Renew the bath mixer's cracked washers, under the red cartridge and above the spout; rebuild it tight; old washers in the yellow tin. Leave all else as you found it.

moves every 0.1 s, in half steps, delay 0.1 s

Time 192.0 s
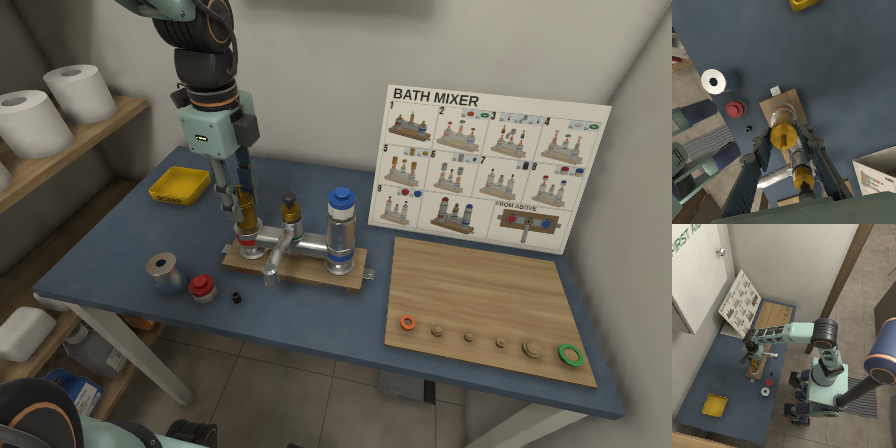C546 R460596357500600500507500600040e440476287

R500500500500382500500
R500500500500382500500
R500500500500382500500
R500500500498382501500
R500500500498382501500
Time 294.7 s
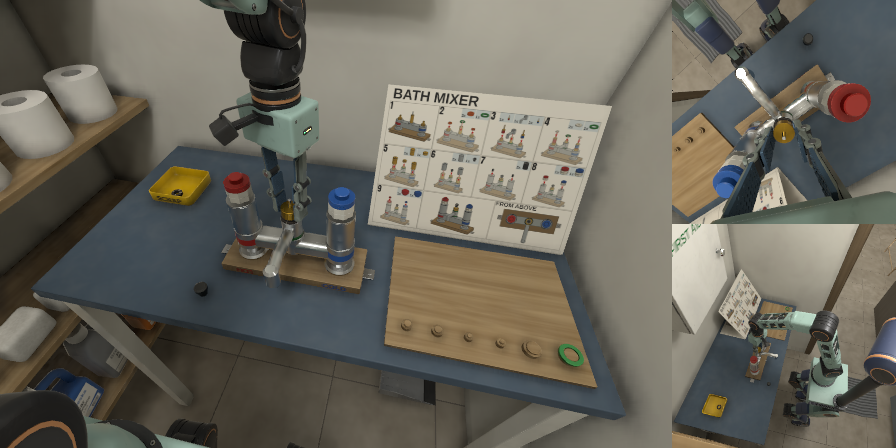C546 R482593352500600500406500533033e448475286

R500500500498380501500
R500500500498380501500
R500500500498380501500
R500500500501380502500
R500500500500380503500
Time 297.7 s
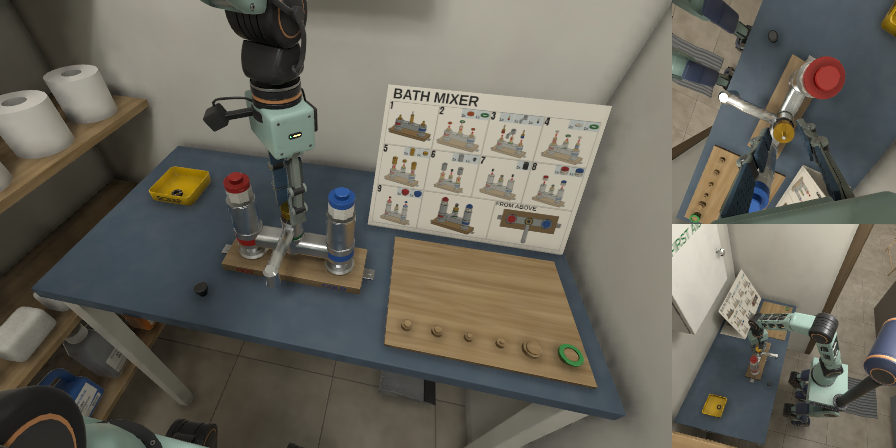C546 R482592353500600500468500595046e444476287

R499500498500618500500
R500502500500618500500
R500502500500618500500e471508518
R500500500498618501500
R498500501500612500500
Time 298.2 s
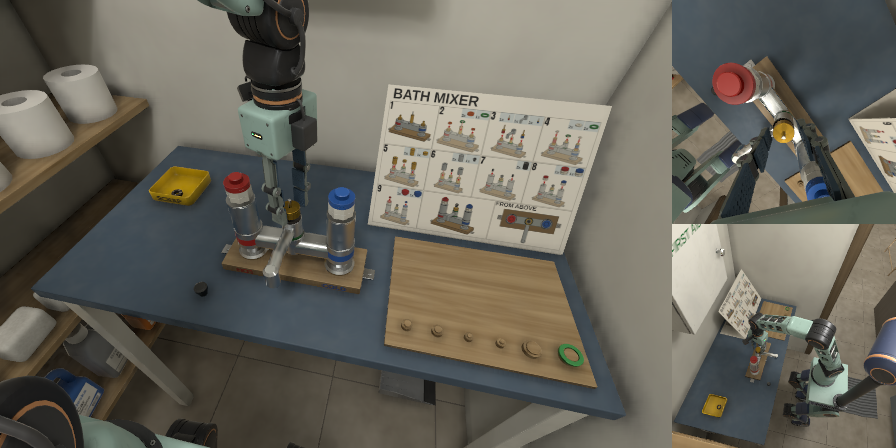C546 R482592352500600500571500571046e437478291

R501500502499570498500
hold
R500500500500504500500
hold
hold
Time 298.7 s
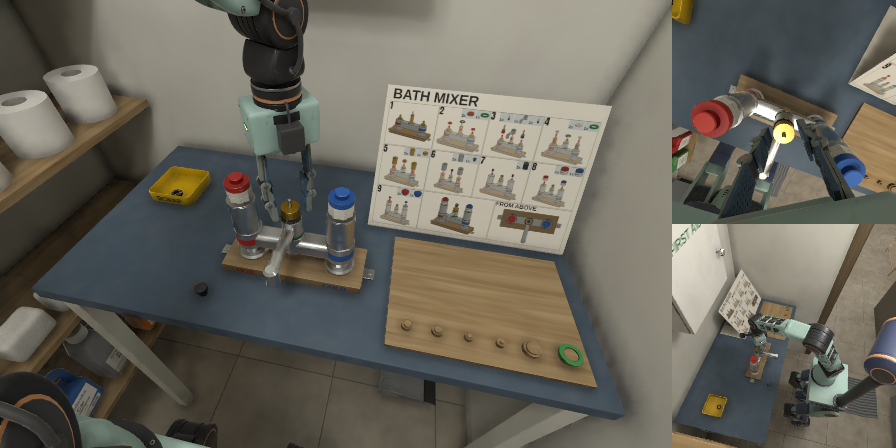C546 R482592353500600500589500545046e435479292

R500500500500498500460
R500500500500498500460
R500500500500500500460
R500500500500500500461
hold
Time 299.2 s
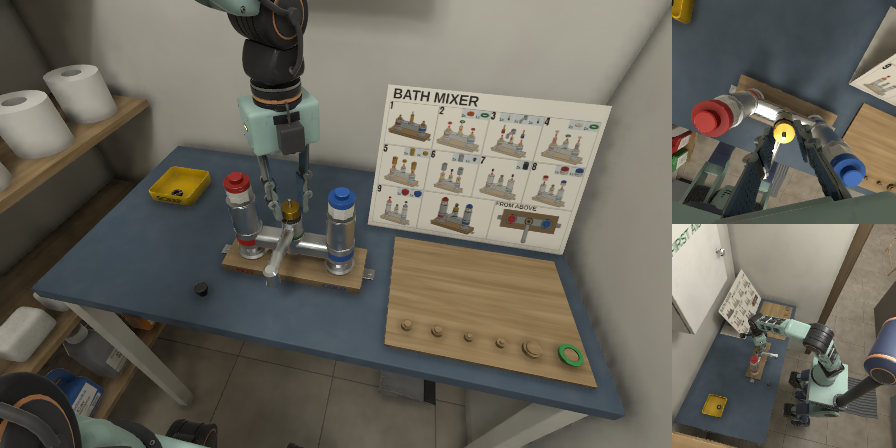C546 R482592353500600500589500546033e435479292

hold
R500500500500492500500
R500500500500450500500
R500500500500406500500
R500500500500384500500
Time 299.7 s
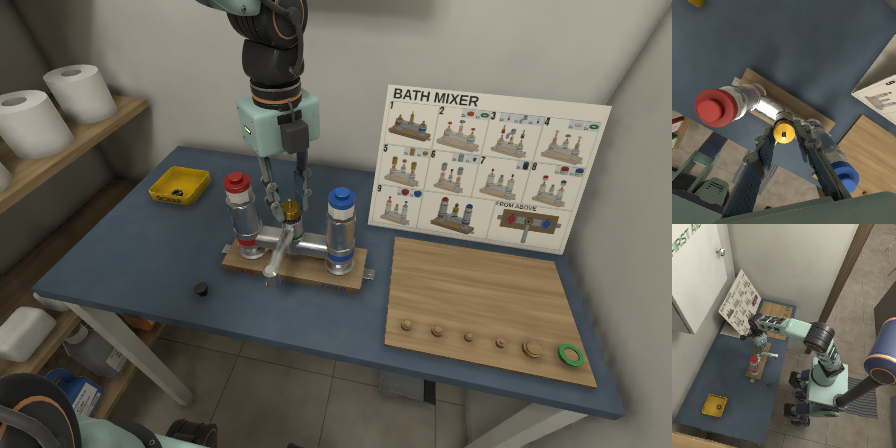C546 R482592353500600500568500574033e438478291

R500500500501380502500
R502500499501380502500
R502500499500380500500
R500500500500380500500
R500500500500382500500
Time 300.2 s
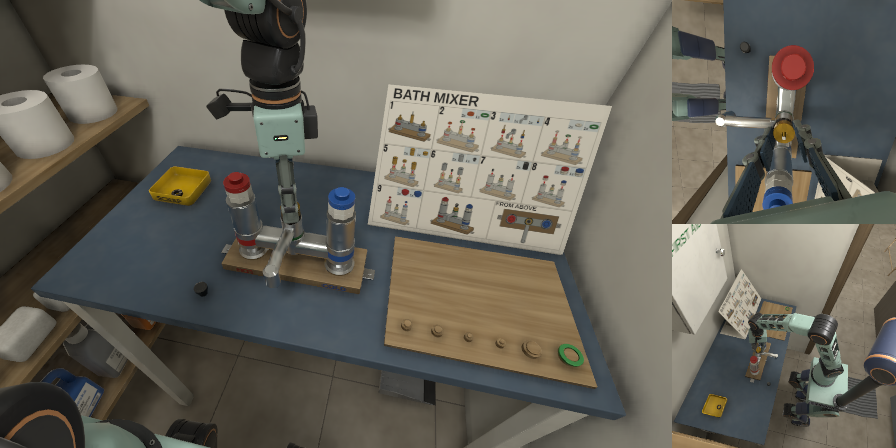C546 R482592352500600500463500593033e445476287

R500500500500382500500
R501500502500382500500
R501500502500378500500
R501500502500380500500
R501500502498380501500
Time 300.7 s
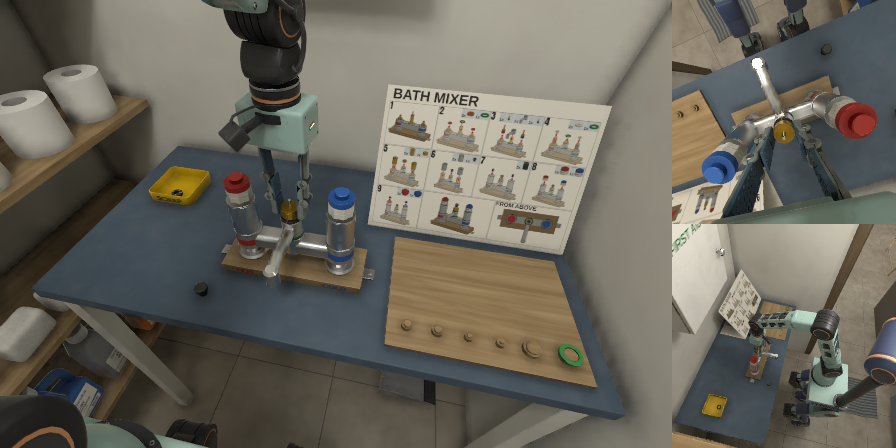C546 R482592352500600500400500507033e449475285

R500500500498380501500
R500500500500380500500
R500500500501382502500e507500495
R500500500500382503500
R500500500498380501500
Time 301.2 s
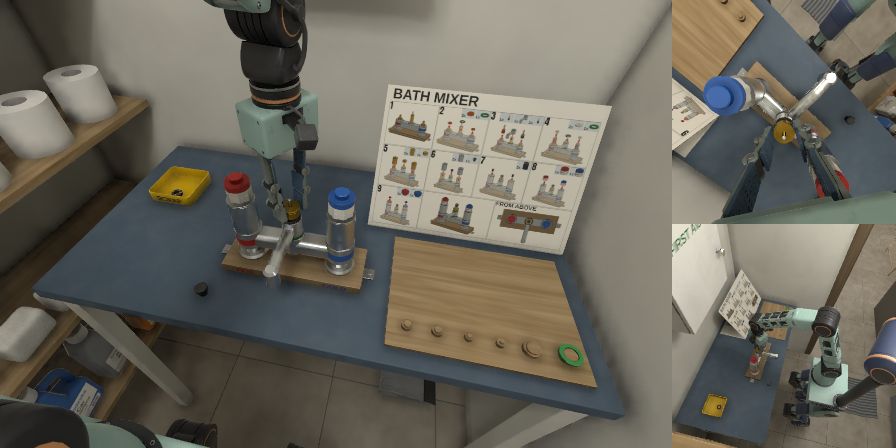C546 R482592352500600500450500413033e452475284

R500500500498382501500
R500498500498380501500
R500496500498378501500
R500492500500388500500
R500492500500430500500
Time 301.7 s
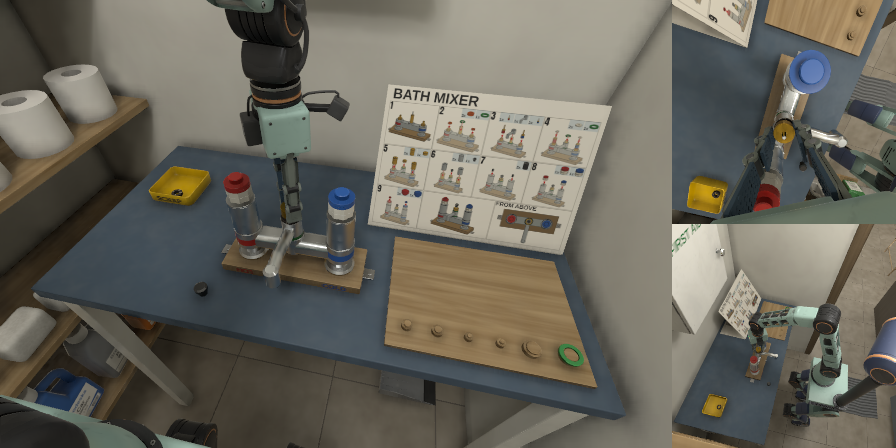C546 R482592353500600500555500416033e455475282

R500496500500476500500
hold
hold
R500478500
R499456498
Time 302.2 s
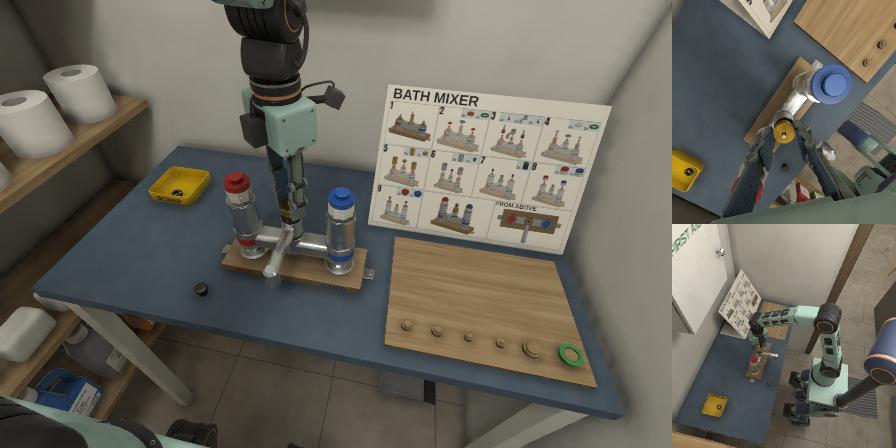C546 R482590353500600500563500423033e455474281

R495440496500504500500
R489440491497510500500
R467456474497520500500
R445478456500528500500
R431510443500534500500
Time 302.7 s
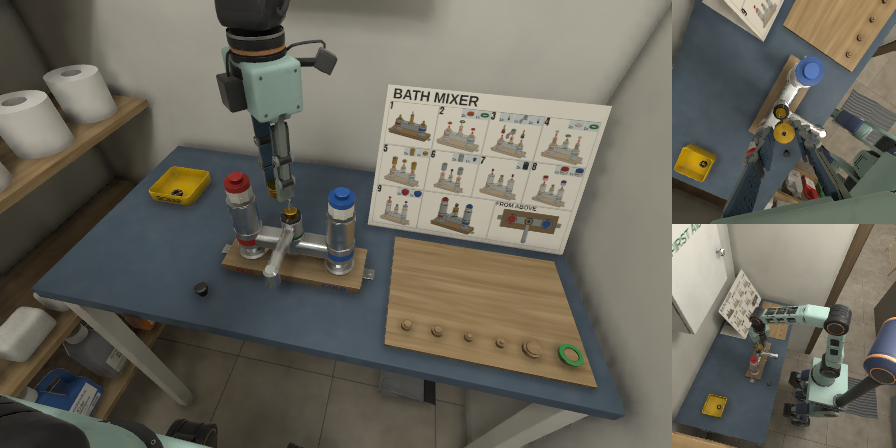C546 R475577347500600500552500415033e451471270

R428538443500540500500
R435564448498544501500
R445578456500544503500
R456590465500544503500
R465598471500544500500
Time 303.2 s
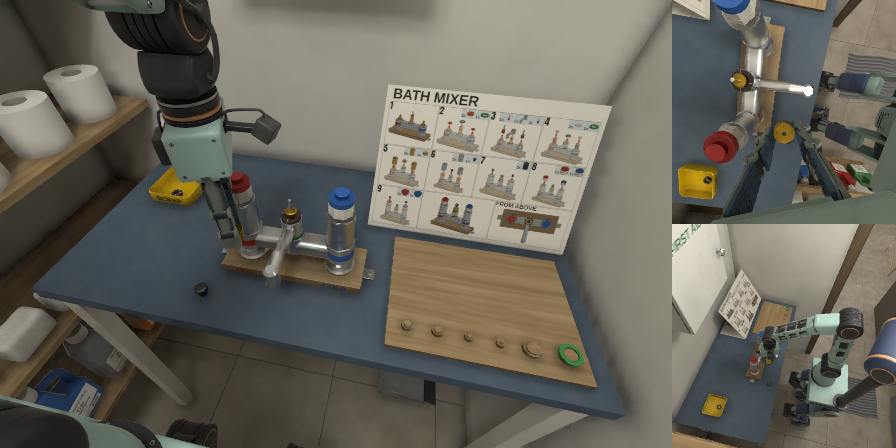C546 R459595334500600500514500401033e448470266

R473602479500542500500
R481602487500538500500
R489598491500532500500
R494590495503524500500
R499566498503514500500
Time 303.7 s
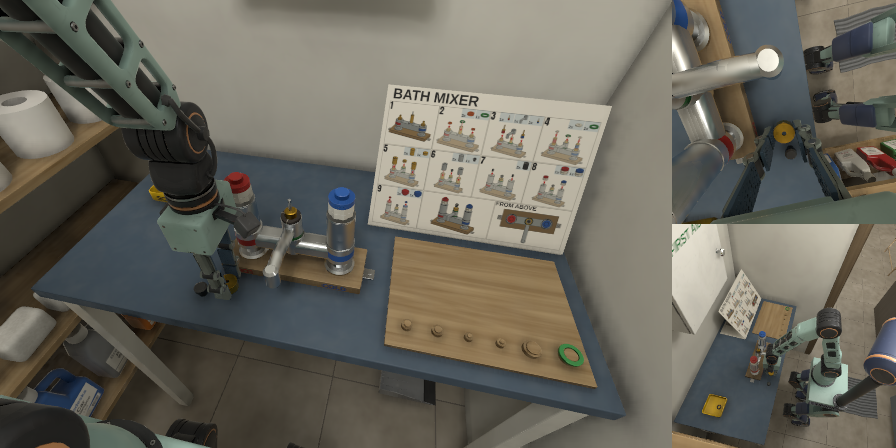C546 R454620330500600499484499401033e449474282

R500542497
R500518500
hold
hold
R500502500500500500514
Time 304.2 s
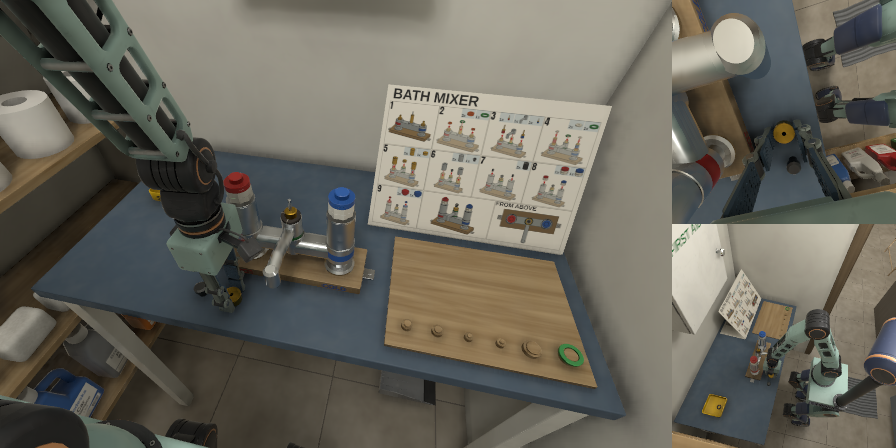C546 R454627330500600500480500402033e450478292

R500500500
hold
R501494502
R500476500
R500454500500498500500
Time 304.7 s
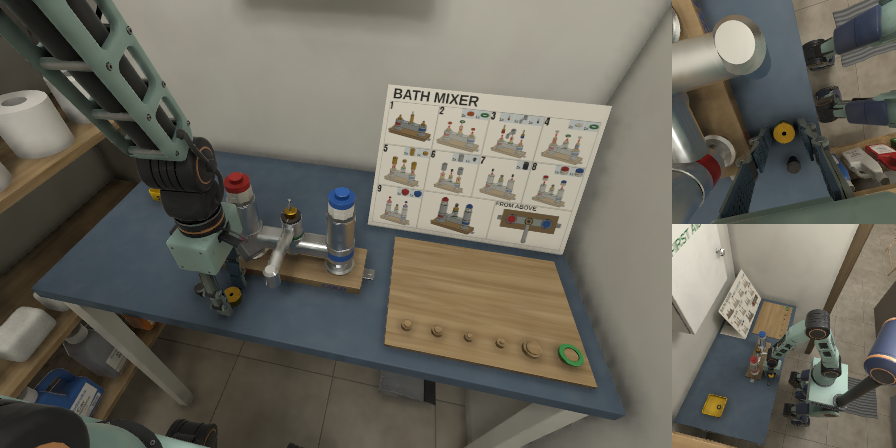C546 R454626330500600500480500402047e450477289

R500426500500490500500
R502406503500480500500
R508396504500470500500
R513392508498462501500
R518394515497458500500
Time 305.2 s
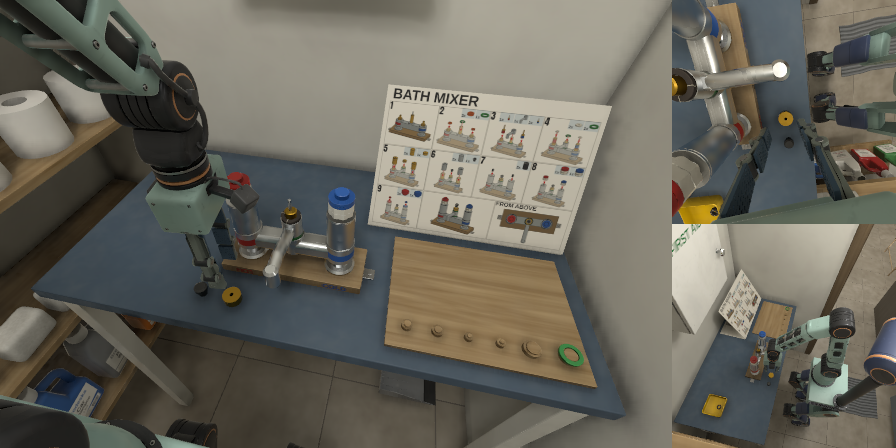C546 R456600331500600501501501400047e448470266

R525398522497456500500
R536404531498452501500
R549418539498452501500
R562442550499452498500
R573470559499454498500
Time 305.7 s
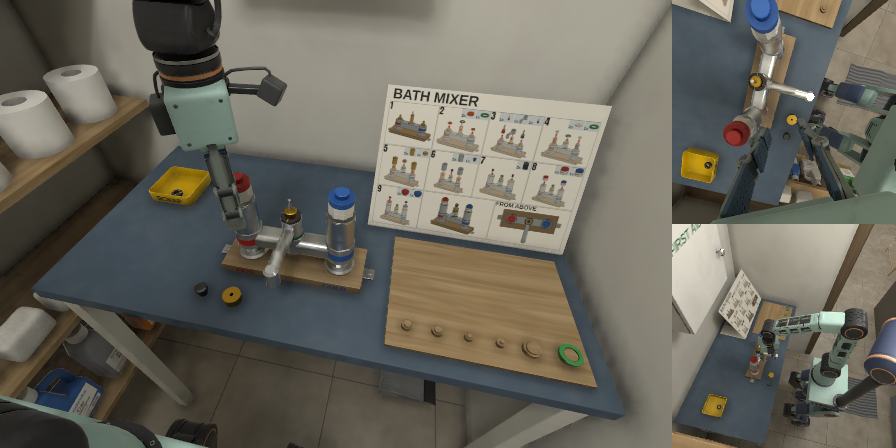C546 R467577340500600501543500410047e448470262

R574512561498458501500
R568548555500462500500
R547574540502470499500
R527580521502480499500e516518557
R513566508502490499500
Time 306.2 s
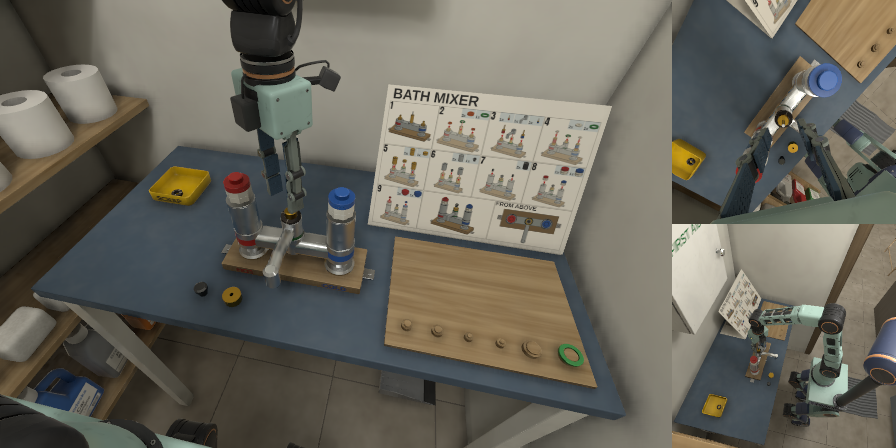C546 R482589352499600499569500427047e455474281

R502542503
R500518500502500499500
R499506498
hold
hold
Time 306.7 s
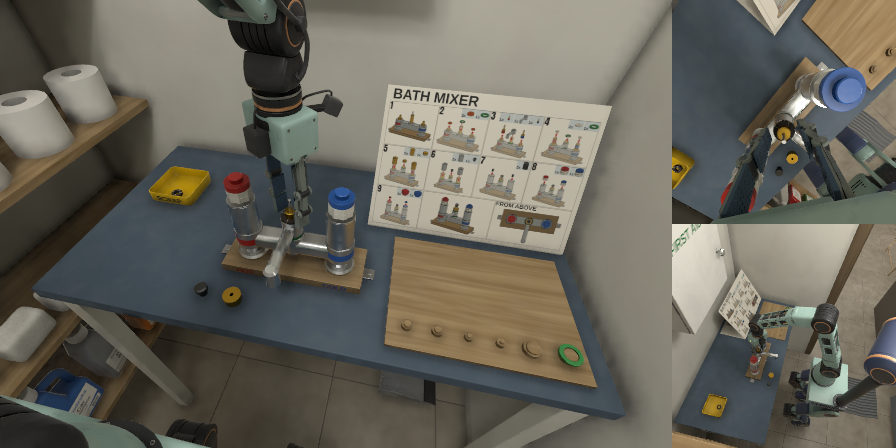C546 R482595352500600500570500428047e456475284

R500500500500500500460
R500500500500500500460
R500500500500500500460
R500500500500500500462
hold
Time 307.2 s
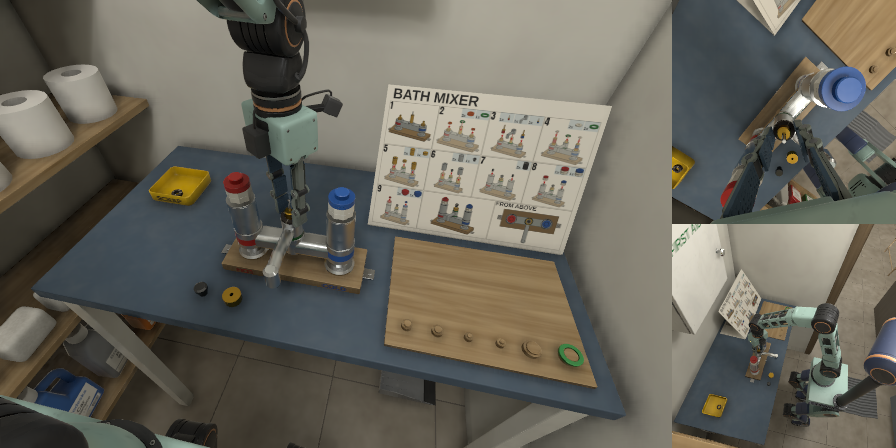C546 R482595353500600500570500428035e456475284

hold
hold
hold
R500480500
R500458500
R500440500
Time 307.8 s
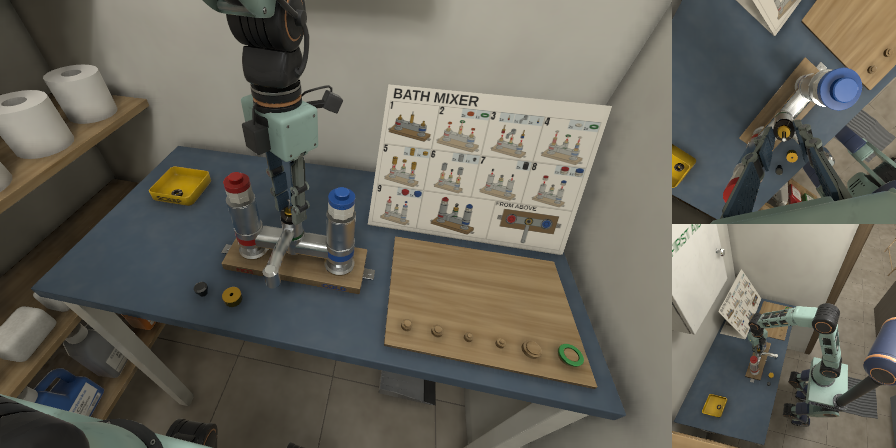C546 R482592353500600500570500428034e455475283

R498434501500502500500
R490428507500514500500
R478428518500528500500
R455440536498540501500
R433462554498550501500
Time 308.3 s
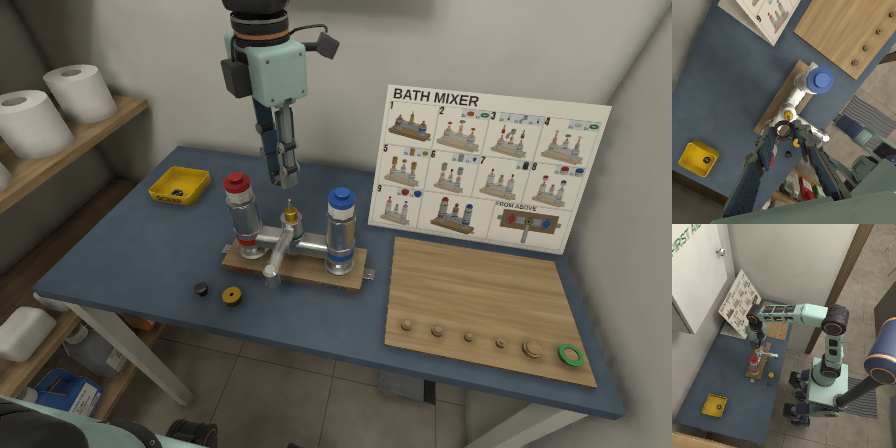C546 R477572356500600501555501416034e452472277

R419486566499560498500
R413504568500568500500
R412518569501574502500
R413526568503578500500
R415530567502582499500
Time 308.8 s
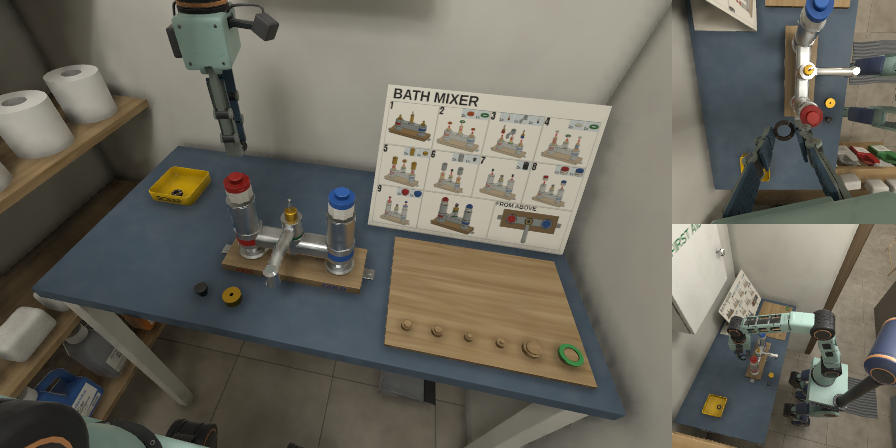C546 R453573375500600499493499400034e447477291

R417534566503584500500e457534561
R418540564503586500500
R420542563503586500500
R420546563503586500500
R421550562503584500500
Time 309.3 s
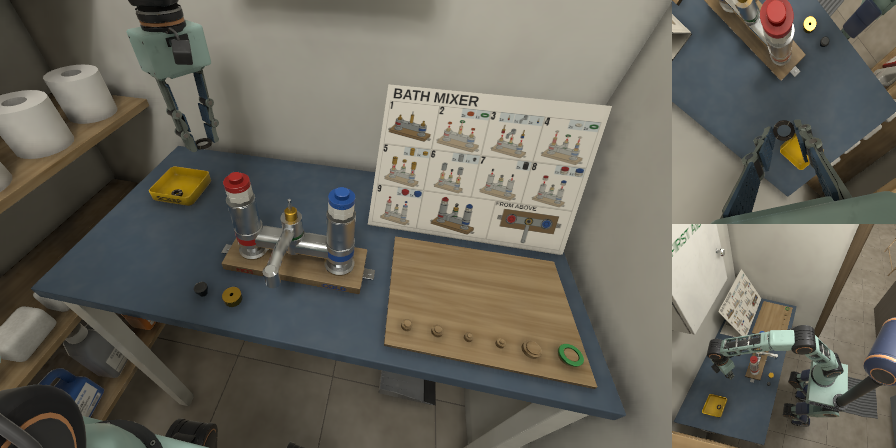C546 R431584392500600499424500435034e435489308

R421554562503580500500
R423558561503576500500
R428562558503568500500
R431566555503562500500
R439574550503554500500
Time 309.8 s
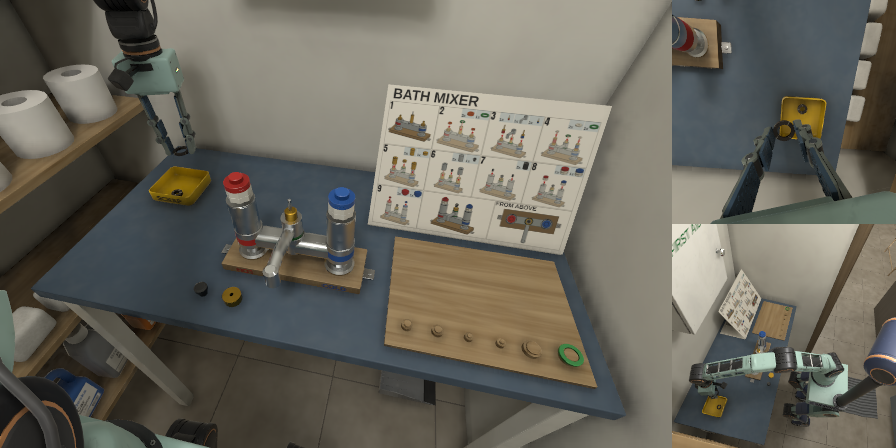C546 R411600407500600499400500497034e422509323

R451580542503542500500
R473570524503526500500
R492554510501514502500
R501528502
hold
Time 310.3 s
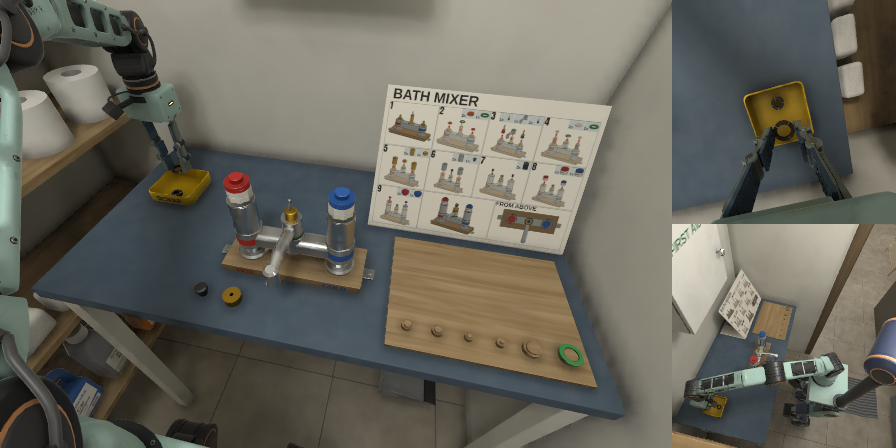C546 R404617413500600499402500520034e417522330

hold
hold
R503512498
R505524497
R503538498
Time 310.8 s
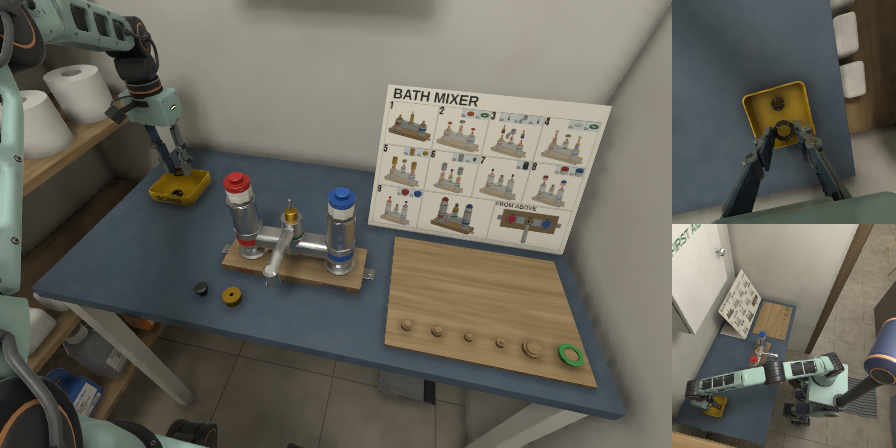C546 R404619413500600500402500520034e417522330

R502542499
R500536500
R500526500
hold
R500504500
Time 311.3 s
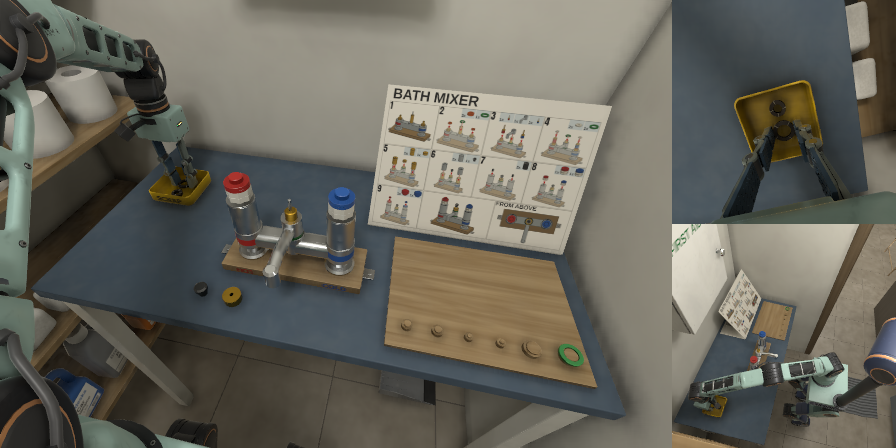C546 R404627412500600500402500520034e417525331

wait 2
R500498500502500499512
hold
R500498500500500500500
R501496502
R500478500
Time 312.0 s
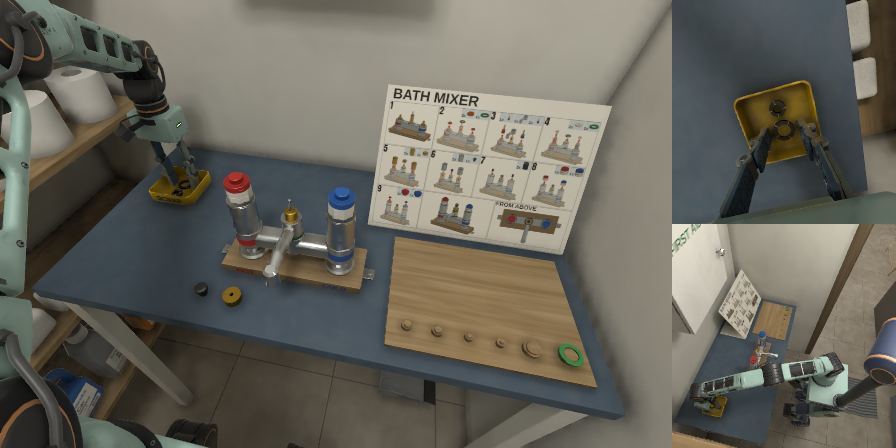C546 R404627413500600500402500520047e417525331

R502452499
R505424497e500464483
R513406494e504454478
R529398482
R548404471
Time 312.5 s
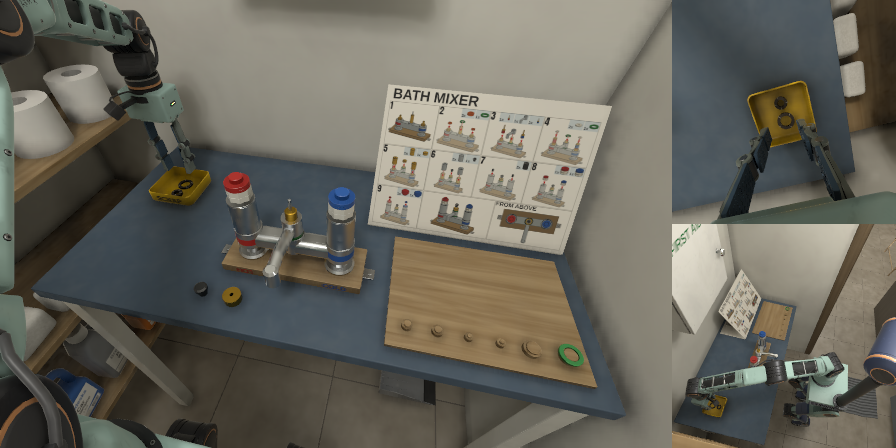C546 R406609412500600501402500520047e418514326

R564414463
R571428458
R580438454
R588444451
R589452450
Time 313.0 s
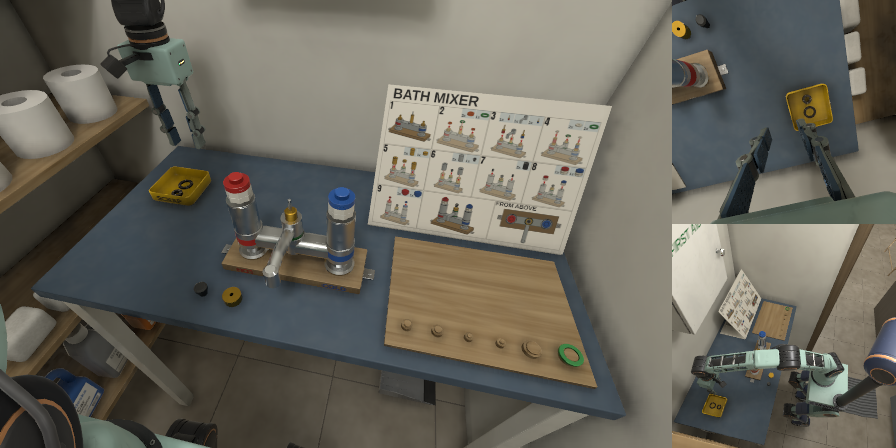C546 R425588401500600501402500520047e428495313

R593458448
R590464447
R594468446
R599472446
R596478445
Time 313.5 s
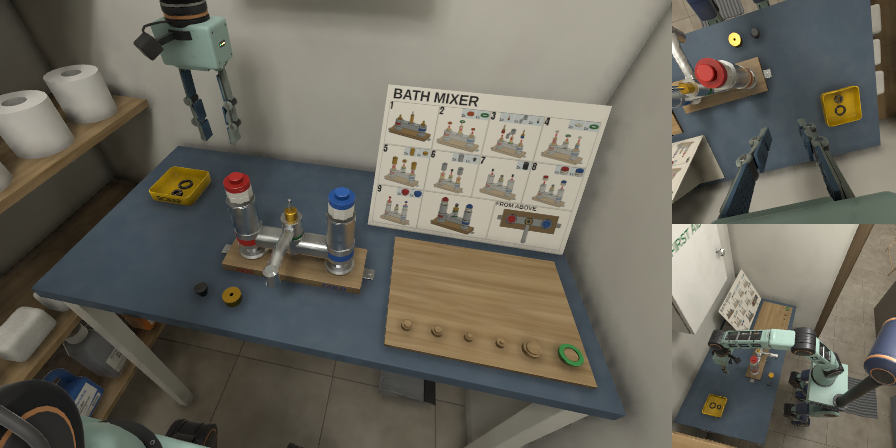C546 R450578386500600501402500520047e438483300

R594480446498500501500
R594482446e524484471
R598486444
R596488442
R599490443
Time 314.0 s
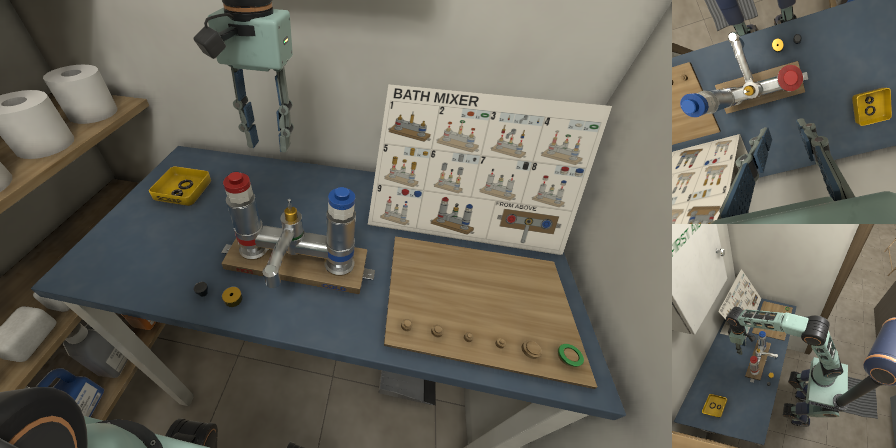C546 R477573372499600501402499519047e446478291

R598494444
R598496444
R599498446
R596500445
R598504444
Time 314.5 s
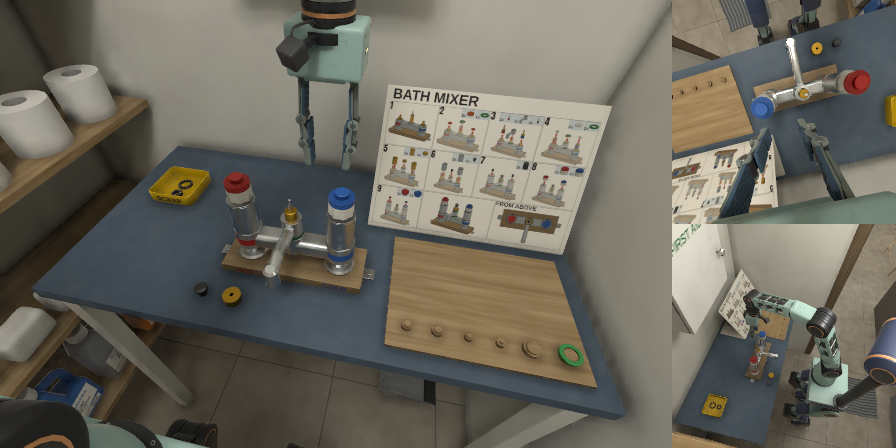C546 R504571356500600501402500519047e454477288

R598506444
R600508445
R597508447
R599512446
R598516444
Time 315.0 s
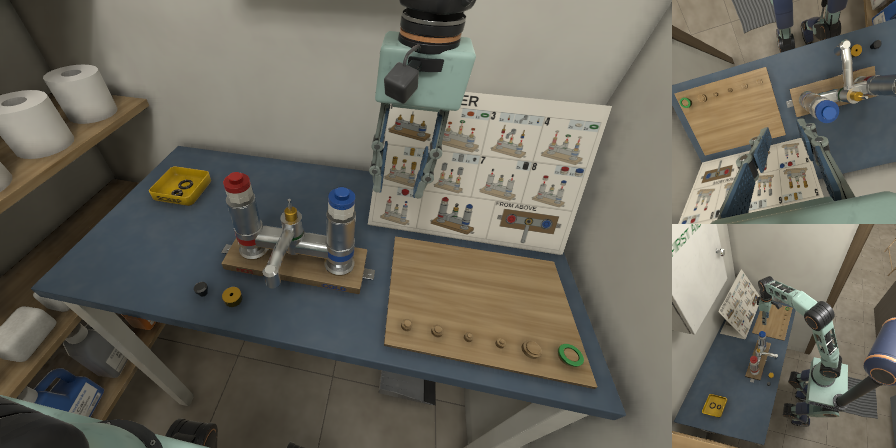C546 R531573341500600500402500519047e465479290

R596518445
R598520444
R597524447e557530519
R594528446
R591532449
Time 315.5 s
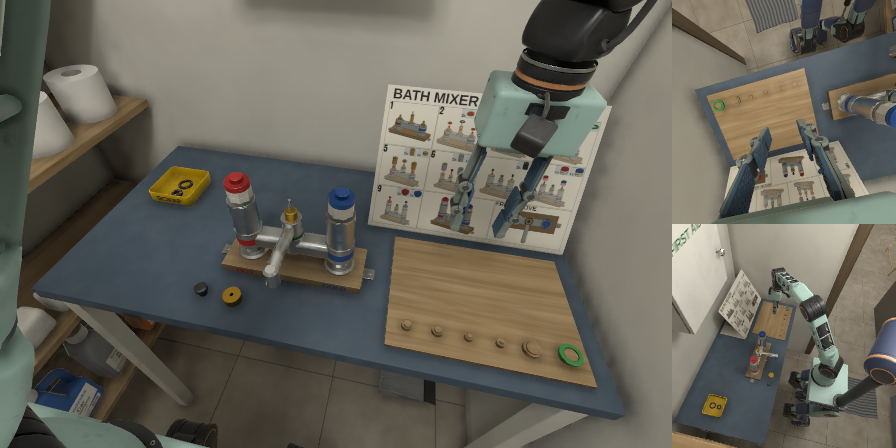C546 R557579326499600500402499519047e480487294

R593538448
R592544450
R591550451
R586556452
R578566455
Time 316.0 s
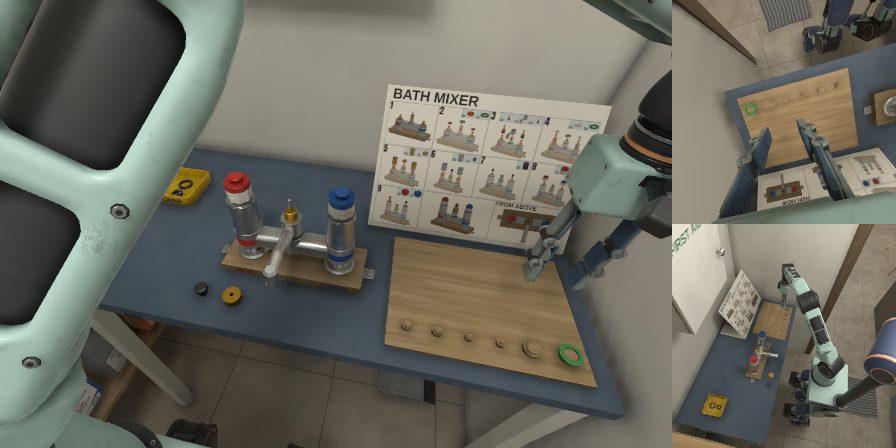C546 R582591312499600500402499520047e501501294

R570576461
R557586470
R544594479
R525580487
R511560495e515532511
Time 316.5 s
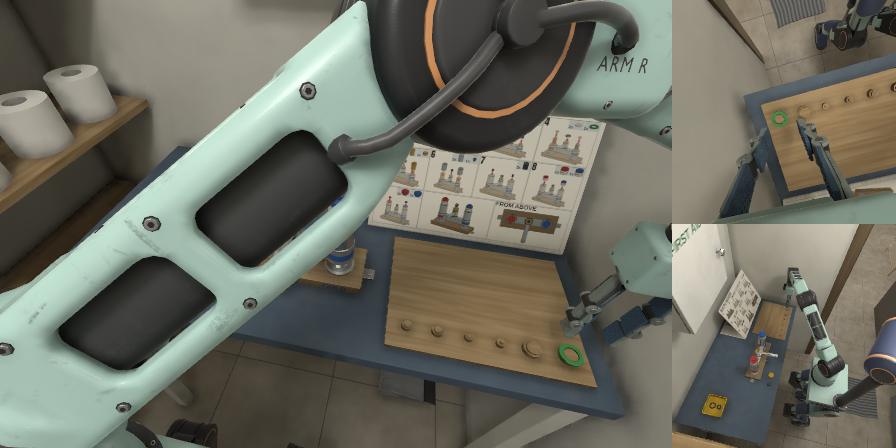C546 R597613303499600500402499520047e516517291

R501530502e502514510
R500510503
R500500500
hold
hold
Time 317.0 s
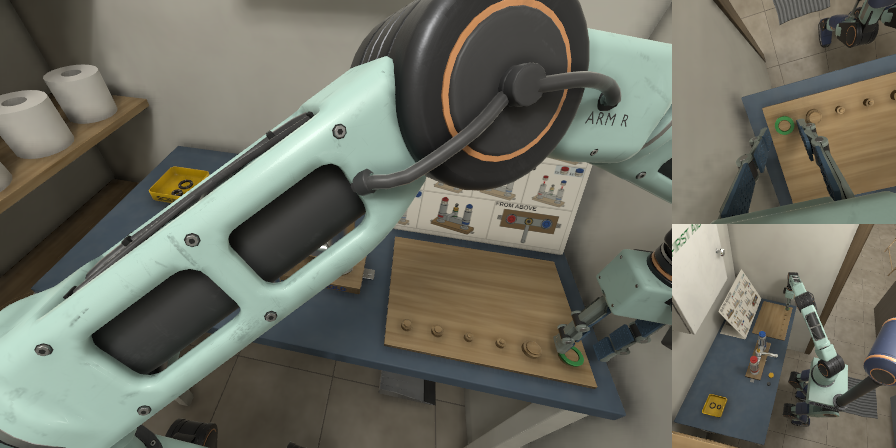C546 R598619303500600500402500520047e516519293

hold
hold
R500512500
R498524501
R498528501
R498524501
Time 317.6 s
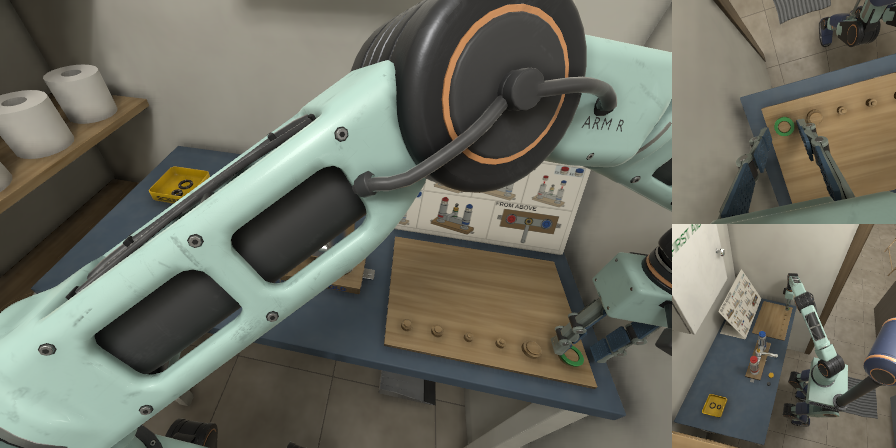C546 R598622303500600500402500520047e516520293

R500514500
hold
hold
R500500500500500500460
R500500500500500500460
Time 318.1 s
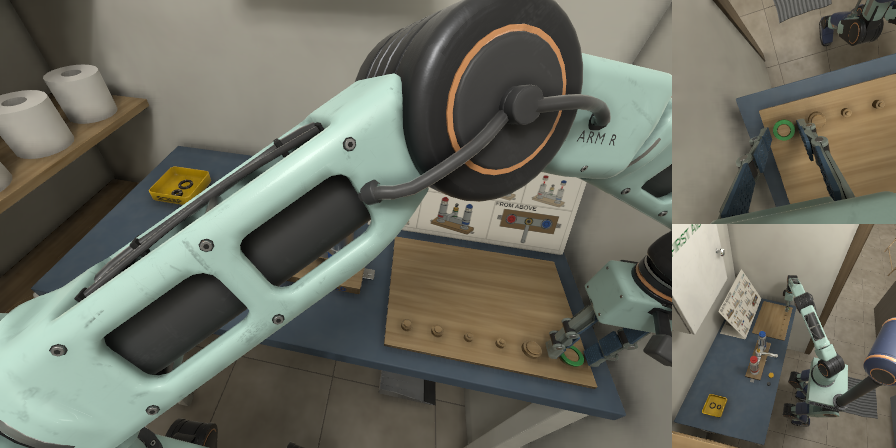C546 R598625303500600500402500520047e517521293

R500500500500500500460
R500500500500500500464
hold
hold
R500496500
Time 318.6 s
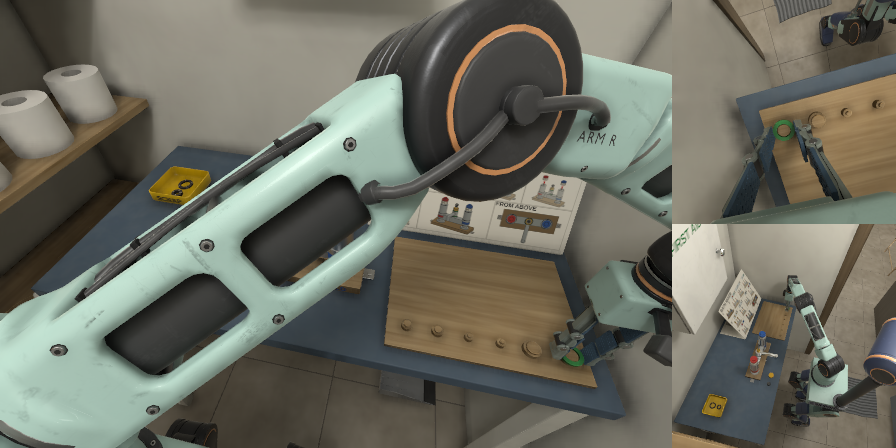C546 R598625303500600500402500520035e517521293

R500478500500498500500
R497454502500494500500
R480428509500484500500
R460416516498474501500
R443414523498466501500
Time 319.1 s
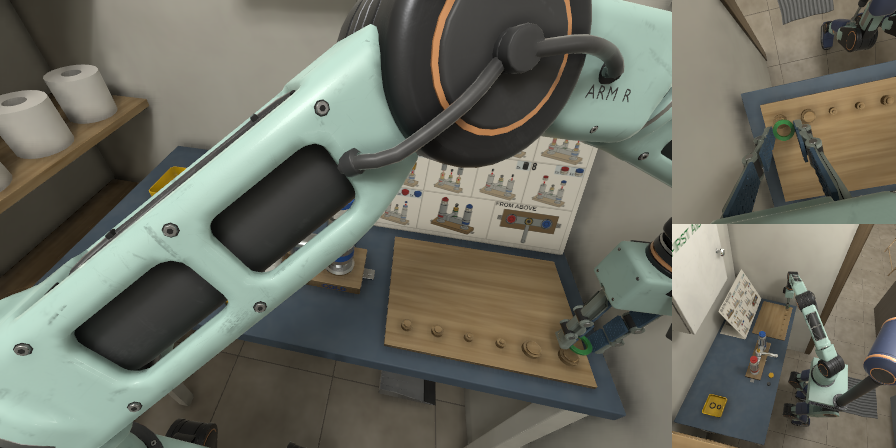C546 R594611305501600500400501508035e511511292

R430422529500460503500
R419430534500454503500
R415438535498448501500e430434498
R413444536498444501500e429440493
R410448539500442503500e433444484
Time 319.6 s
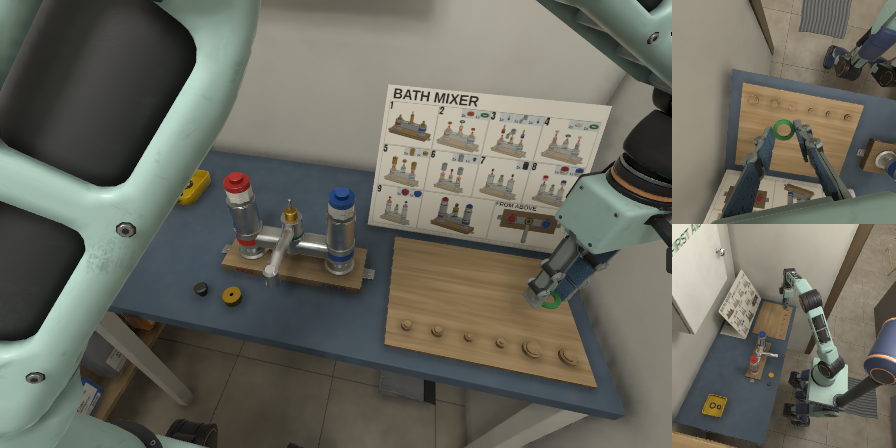C546 R573592314501600500406501465035e492492291

R407452538500438503500e436450479
R407454538500436503500
R405458539500434503500
R405460539500434503500
R405464539498434501500
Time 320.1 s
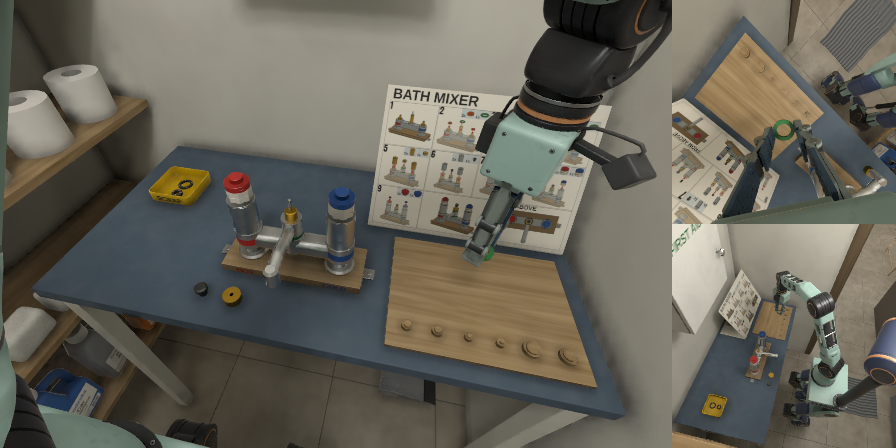C546 R547580325500600500442501418035e475480283

R402468541498432501500
R400472543500432503500
R402474541500436503500
R402476541501438502500
R402480541501438502500
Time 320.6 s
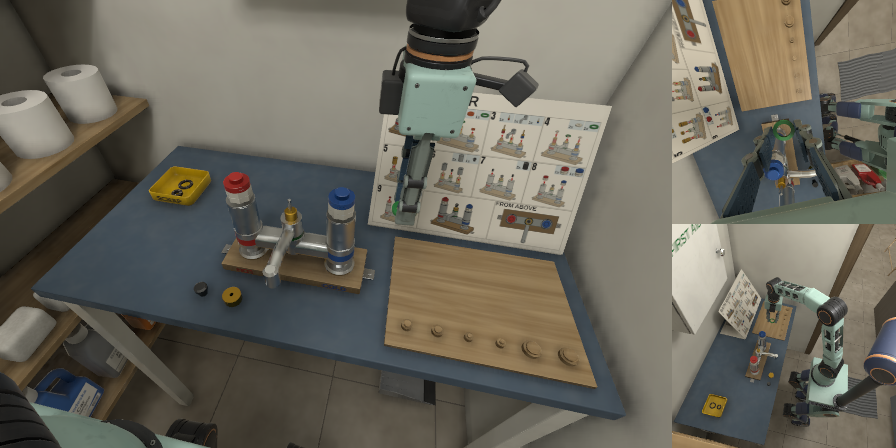C546 R521572336501600500501500400035e462474275

R399486544498440501500
R399494544498444501500
R400502543501448502500
R402512541501452502500
R413530539501458502500
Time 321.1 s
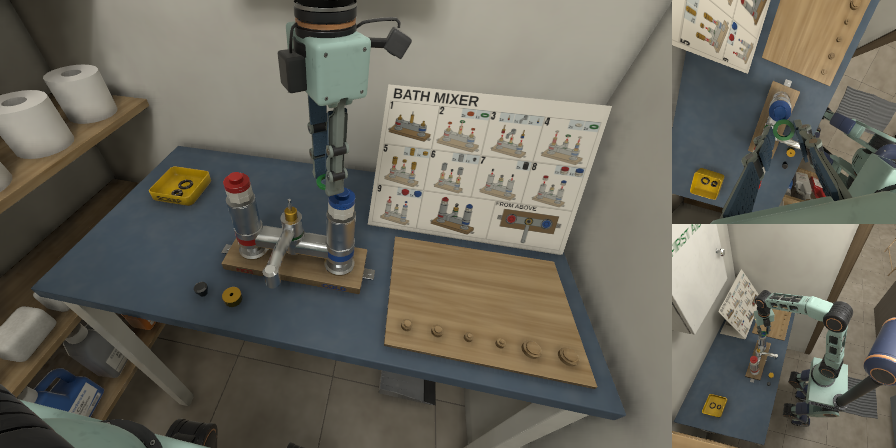C546 R493571347501600500550500414035e456472273

R424548534501462502500
R453554520500472503500
R480548509500480500500
R495528503501490502500
hold
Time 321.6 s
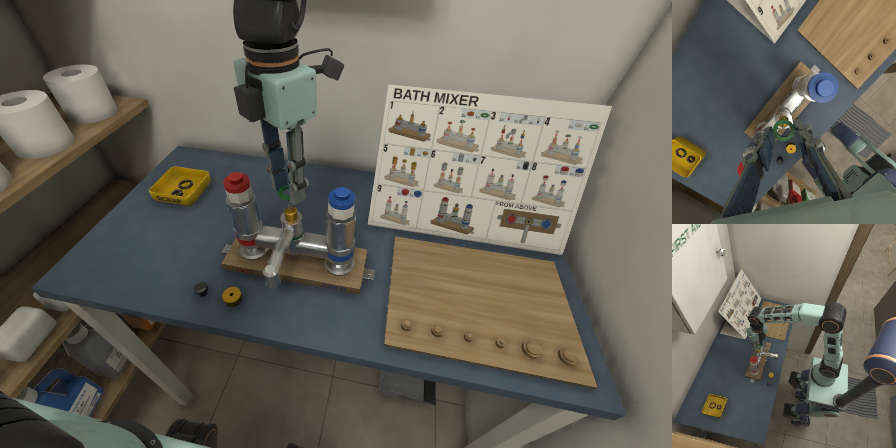C546 R482583353500600500570500428035e456473278

R502500499
hold
R500500500
hold
R500508500
R500524500
R499538498
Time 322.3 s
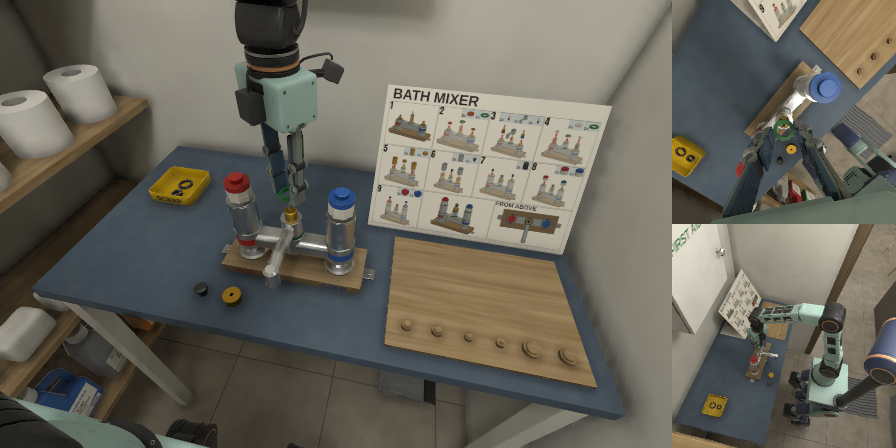C546 R482584352500600500569500428035e456474279

R500546500
R500544500
R500534500
R500520500
R500510500
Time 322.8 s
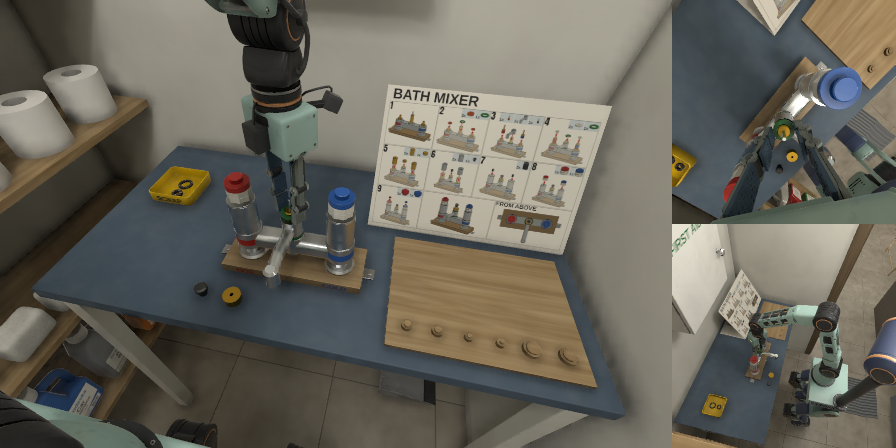C546 R482595352499600500569500428035e458475283

hold
hold
R500500500499500498511
hold
R500498500
